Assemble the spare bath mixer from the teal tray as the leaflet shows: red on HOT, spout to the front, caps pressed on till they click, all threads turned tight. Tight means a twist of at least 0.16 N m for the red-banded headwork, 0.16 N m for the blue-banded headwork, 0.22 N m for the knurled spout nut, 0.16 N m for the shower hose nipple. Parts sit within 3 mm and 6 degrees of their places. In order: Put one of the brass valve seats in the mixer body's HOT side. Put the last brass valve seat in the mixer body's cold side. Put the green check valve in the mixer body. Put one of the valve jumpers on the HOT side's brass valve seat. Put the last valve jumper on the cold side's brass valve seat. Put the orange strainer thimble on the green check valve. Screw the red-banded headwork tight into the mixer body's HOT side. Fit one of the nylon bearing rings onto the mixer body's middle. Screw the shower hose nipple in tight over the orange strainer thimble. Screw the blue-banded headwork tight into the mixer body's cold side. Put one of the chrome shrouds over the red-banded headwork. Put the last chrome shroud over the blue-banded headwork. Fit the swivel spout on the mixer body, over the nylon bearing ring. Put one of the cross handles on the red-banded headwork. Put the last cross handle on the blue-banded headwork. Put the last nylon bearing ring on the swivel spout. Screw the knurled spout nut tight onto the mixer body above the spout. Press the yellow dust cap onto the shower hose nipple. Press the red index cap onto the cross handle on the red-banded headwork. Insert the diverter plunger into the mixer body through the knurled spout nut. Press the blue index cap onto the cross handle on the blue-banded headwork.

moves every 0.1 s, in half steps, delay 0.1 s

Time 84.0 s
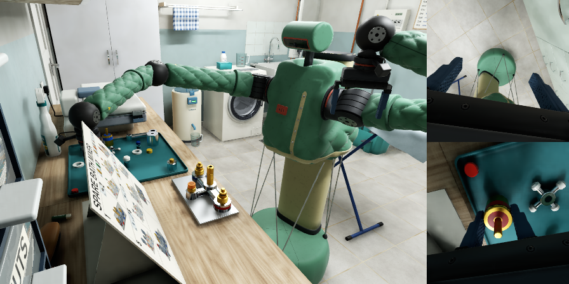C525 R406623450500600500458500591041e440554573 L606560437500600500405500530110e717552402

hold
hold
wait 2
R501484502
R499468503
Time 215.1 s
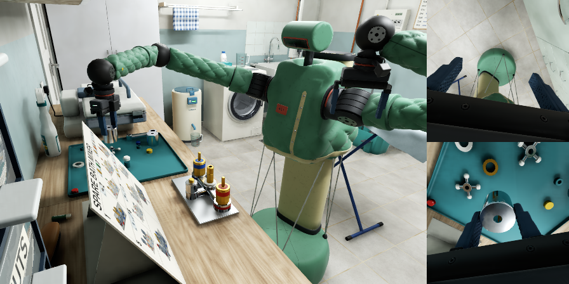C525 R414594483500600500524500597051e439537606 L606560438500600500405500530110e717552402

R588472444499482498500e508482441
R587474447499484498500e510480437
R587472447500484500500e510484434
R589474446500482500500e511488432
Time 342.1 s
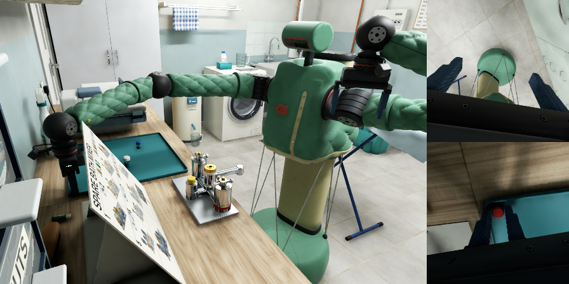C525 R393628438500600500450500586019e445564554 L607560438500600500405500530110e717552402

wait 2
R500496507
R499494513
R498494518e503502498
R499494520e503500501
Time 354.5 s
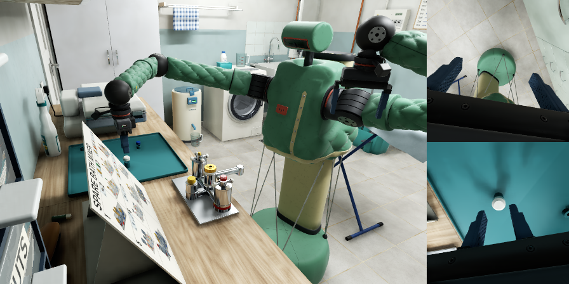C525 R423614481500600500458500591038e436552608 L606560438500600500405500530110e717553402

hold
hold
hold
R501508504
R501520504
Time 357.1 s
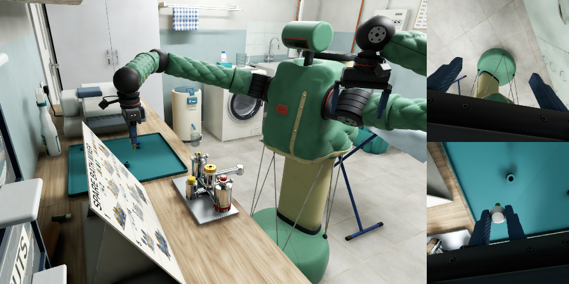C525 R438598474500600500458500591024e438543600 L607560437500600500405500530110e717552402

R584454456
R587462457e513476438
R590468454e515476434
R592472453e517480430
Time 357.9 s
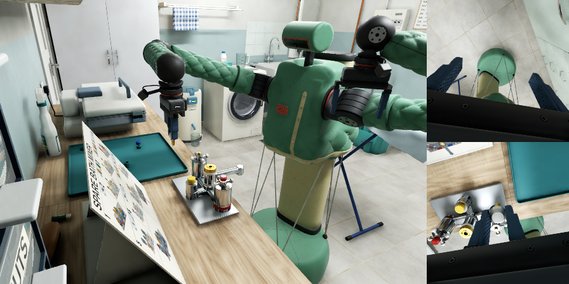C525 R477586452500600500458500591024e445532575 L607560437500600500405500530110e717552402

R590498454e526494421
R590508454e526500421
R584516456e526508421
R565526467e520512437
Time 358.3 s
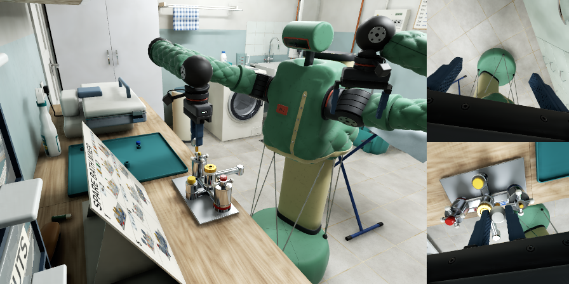C525 R496588442500600500458500591024e451530560 L607560437500600500405500530110e717552402

R547534480
R523528491
R509518499
R502508503
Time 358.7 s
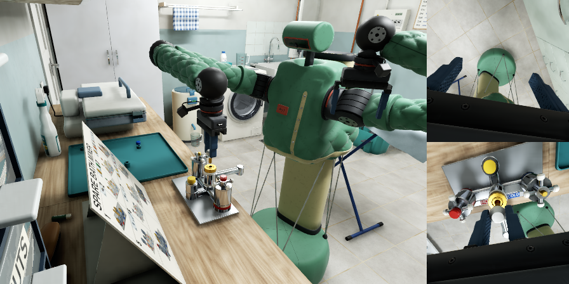C525 R503595439500600500458500591024e452532555 L606560438500600500405500530110e717552402

hold
hold
hold
R499502503
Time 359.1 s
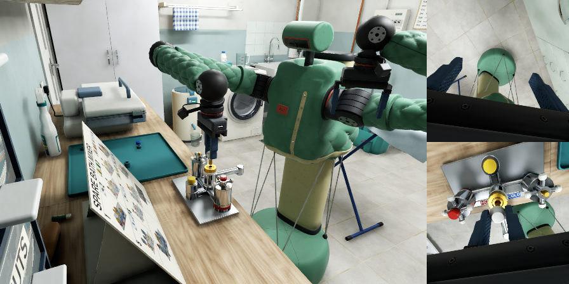C525 R503595439500600500458500591024e452533555 L607560438500600500405500530110e717552402

R499506503
R499506503
R499504503
R499504503
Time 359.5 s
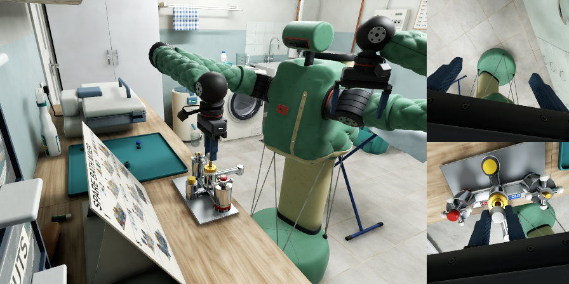C525 R503597439500600500458500591024e452534555 L606560438500600500405500530110e717552402

R501504502
hold
hold
hold
R501508504
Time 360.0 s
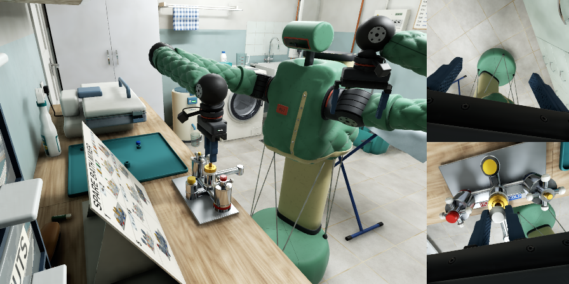C525 R503598439500600500458500591024e452534554 L607560438500600500405500530110e717552402

R501518504
R499518503
R499510503
R499504503
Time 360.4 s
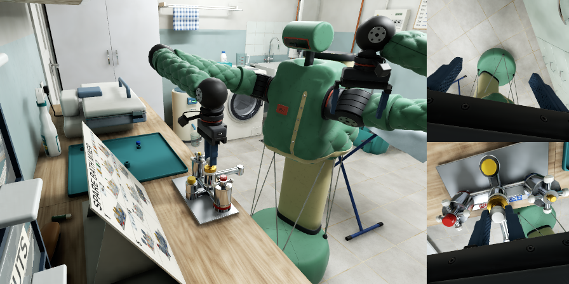C525 R503602439500600500458500591024e451536554 L606560437500600500405500530110e717552402

R499498503500500500511
hold
hold
hold
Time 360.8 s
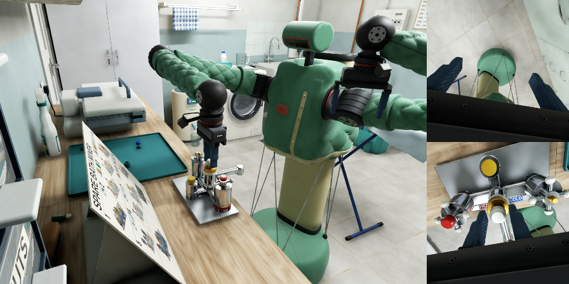C525 R503602439500600500458500591035e451536554 L607560438500600500405500530110e717552402

hold
hold
R501484504
R497468507
R490446514e504478509
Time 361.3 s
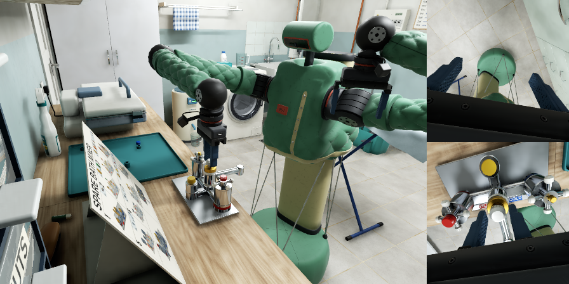C525 R502599439500600500458500591035e451535555 L606560437500600500405500530110e717552402

R481432528
R464428547
R450438561500500500497
R439456574e479494571
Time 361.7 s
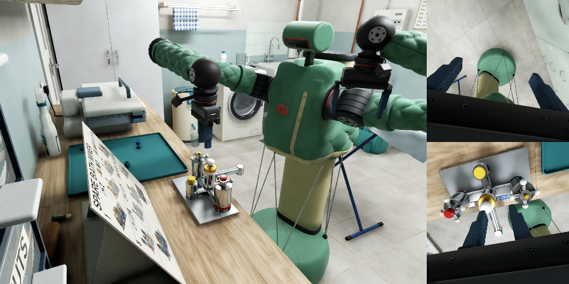C525 R495585448500600500458500591035e449530566 L607560438500600500405500530110e717552402

R433470583e477500579
R432482584e475510583
R432492584e477518582
R432500584e479520582
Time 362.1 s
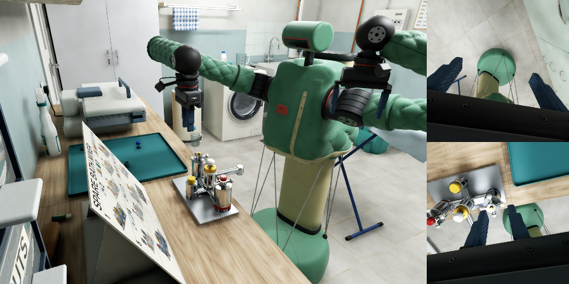C525 R480581465500600500458500591032e444530587 L606560438500600500405500530110e717552402

R433506586e482524583
R432510584e484528582
R432514584e487530582
R430518585e489534583
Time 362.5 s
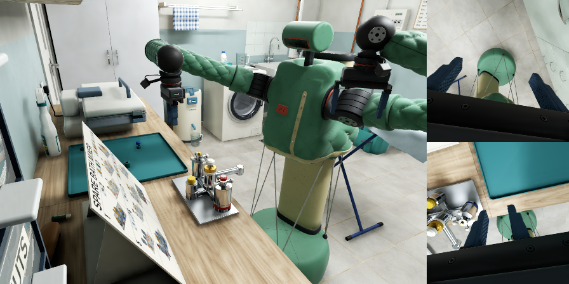C525 R465584483500600500458500591032e440535607 L606560438500600500405500530110e717552402

R432524584e493534581
R435526582e496534576
R433530583e499536576
R435534579e501536572
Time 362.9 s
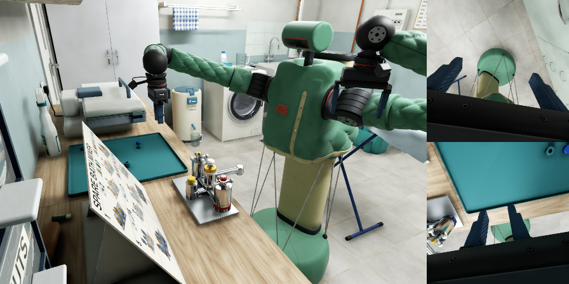C525 R450590500500600500458500591032e439542626 L607560438500600500405500530110e717553402

R435536579e503538571
R437538578e505538567
R437544578e508538565
R439548574e509536559
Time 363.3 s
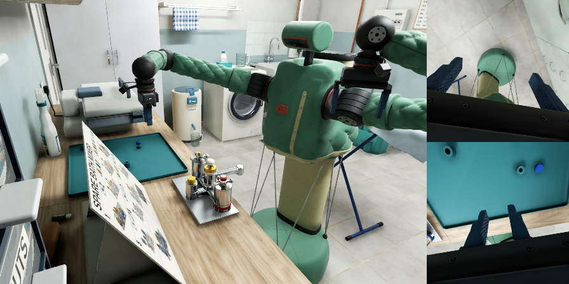C525 R436599517500600500458500591032e441550643 L606560438500600500405500530110e717553402

R443552572e510536554
R445560568e511534551
R453564559
R465560544
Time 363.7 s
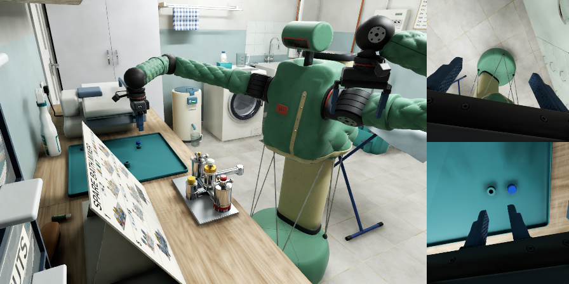C525 R424613531500600500458500591032e444558656 L606560438500600500405500530110e717552402

R479554529
R490538514
R497522507
R501508502
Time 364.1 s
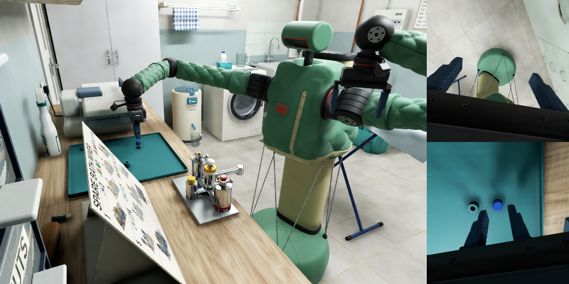C525 R420622535500600500458500591032e445562659 L606560438500600500405500530110e717552402

hold
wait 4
R502496499
hold
R503498501
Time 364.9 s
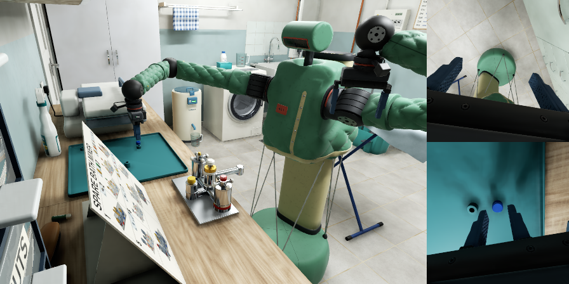C525 R420622535500600500458500591032e445562659 L606560438500600500405500530110e717552402

hold
hold
R501506502
R501516502
R501524502
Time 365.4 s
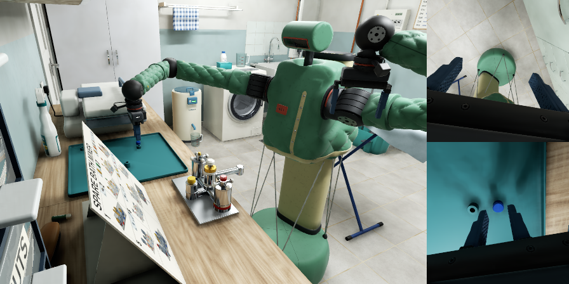C525 R420624535500600500458500591032e444563659 L606560438500600500405500530110e717552402

R501526502
R501518502
R501512502
hold
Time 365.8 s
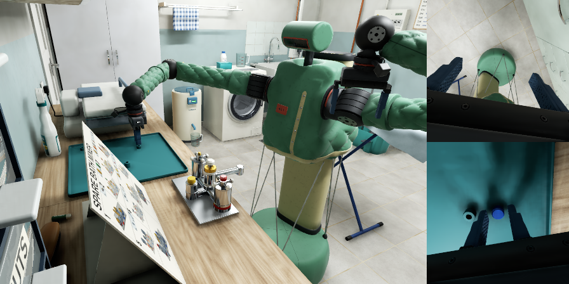C525 R420629535500600500458500591032e444564659 L606560438500600500405500530110e717552402

hold
R503496501500500500468
hold
hold
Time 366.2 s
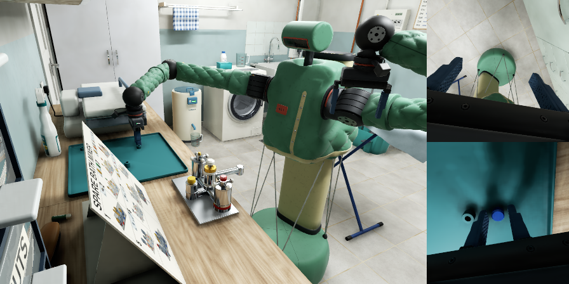C525 R421630535500600500458500591019e444565659 L606560438500600500405500530110e717552402

hold
hold
hold
R501486502
R504470499e498484490
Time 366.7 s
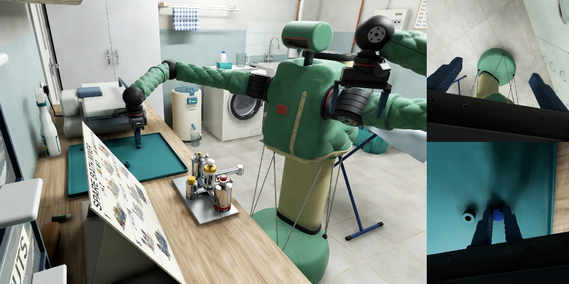C525 R420629535500600500458500591019e444564659 L606560438500600500405500530110e717552402

R514450488
R526434475
R540430460
R553432446
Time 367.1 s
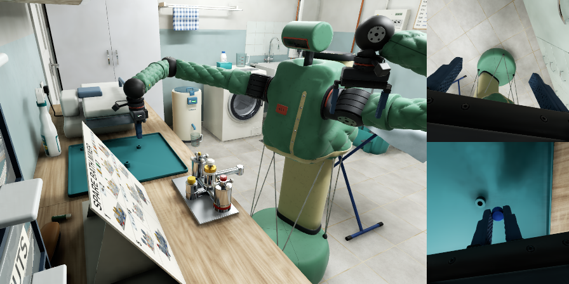C525 R426616529500600500458500591019e443559655 L606560438500600500405500530110e717553402

R560440439e484464438
R564446434
R565450433
R567458432
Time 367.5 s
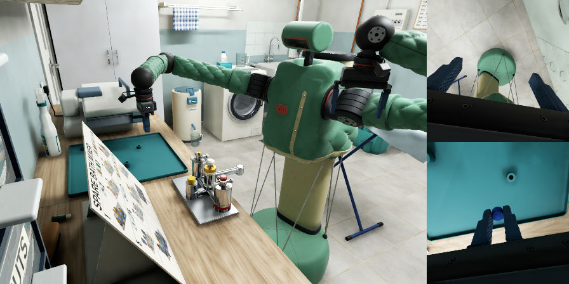C525 R439605515500600501458499591019e440552642 L606560438500600500405500530110e717553402

R569462430e487470419
R569464430e491466416
R569466430e493468417
R569472430e494476411
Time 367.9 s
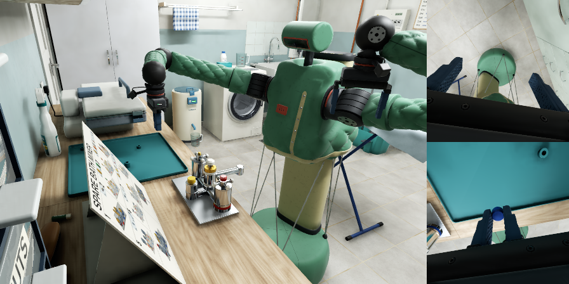C525 R454597500500600501458499591019e439545625 L606560438500600500405500530110e717553402

R572476428e496478410
R569478428e501474407
R569480430e504478407
R570484429e507482405
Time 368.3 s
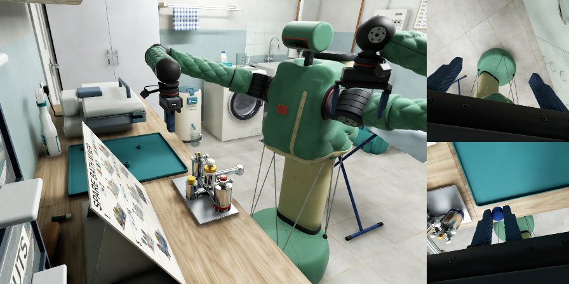C525 R469593483500600501458499591019e439538606 L607560437500600500405500530110e717552402

R572490428e510484403
R570494429e513486403
R567502432e514494405
R565512436e515500409
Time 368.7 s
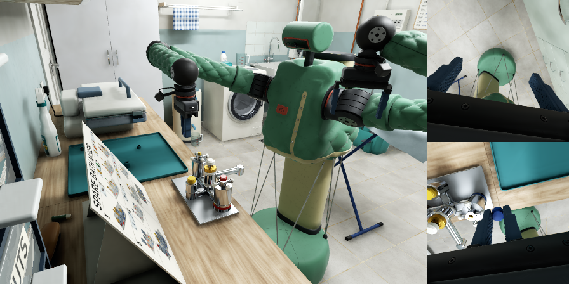C525 R485592467500600501458499591019e442534586 L607560437500600500405500530110e717552402

R552522449
R537528465
R519526482
R507518495
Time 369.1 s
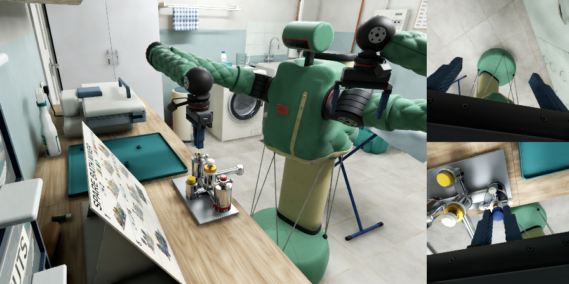C525 R493598458500600501458499591019e444536575 L606560437500600500405500530110e717552402

hold
hold
hold
hold
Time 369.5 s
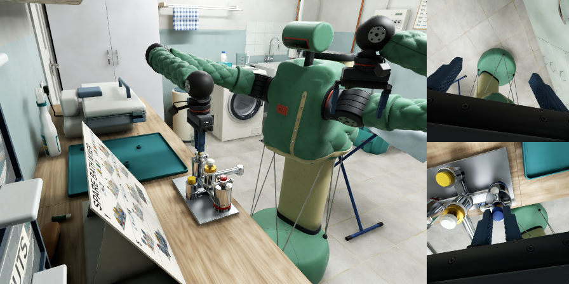C525 R493599458500600500458500591019e444536575 L607560438500600500405500530110e717552402

hold
hold
R499498506
R497498507
hold
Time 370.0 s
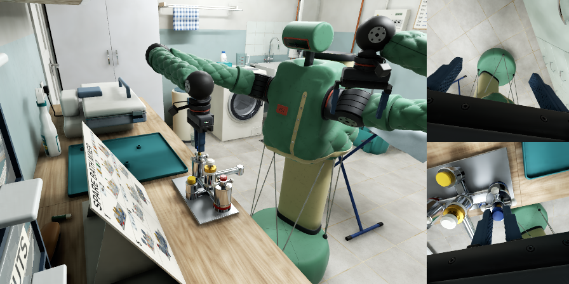C525 R493600458500600500458500591019e444537575 L607560438500600500405500530110e717552402

hold
hold
R501502502
R502508503
R502508503
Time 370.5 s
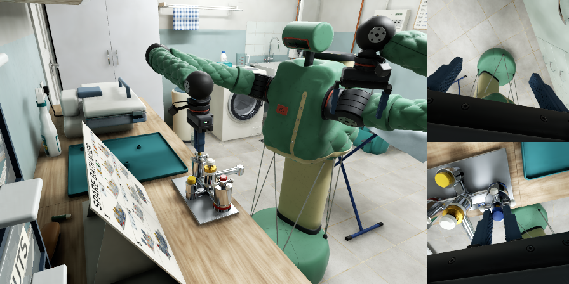C525 R493600459500600500458500591019e444537575 L607560438500600500405500530110e717552402

R501506502
R499504503
R499504503
hold
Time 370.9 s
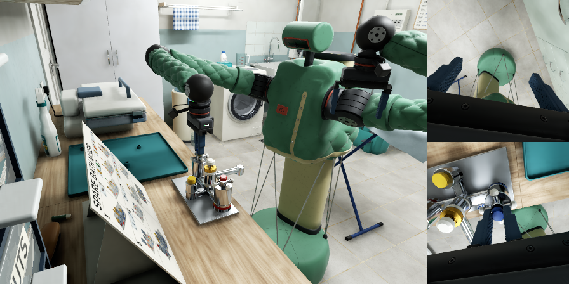C525 R493602459500600500458500591019e444538575 L606560438500600500405500530110e717552402

hold
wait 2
R501502504
R501508504
R499512503
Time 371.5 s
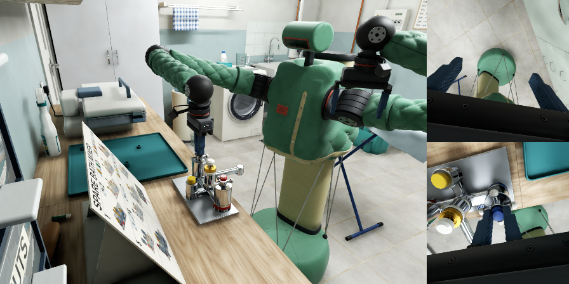C525 R493603459500600500458500591019e443539575 L607560438500600500405500530110e717552402

R501512502
R501512502
hold
R499506503
R499502503e502500492
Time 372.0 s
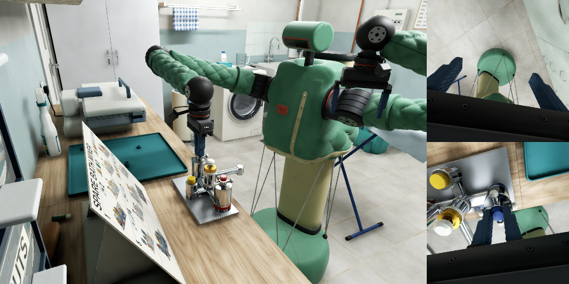C525 R493604459500600500458500591019e443539574 L607560438500600500405500530110e717552402

R501498504
R501494504
hold
hold
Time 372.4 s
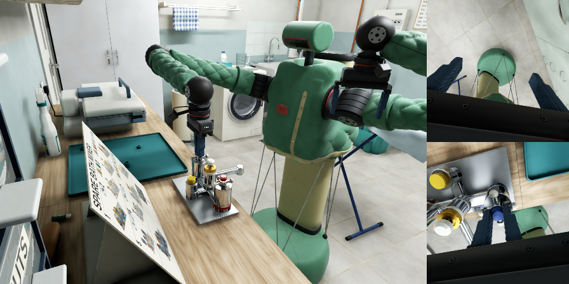C525 R493604459500600500458500591019e444538575 L606560437500600500405500530110e717552402

R501492502498500501511
hold
hold
hold
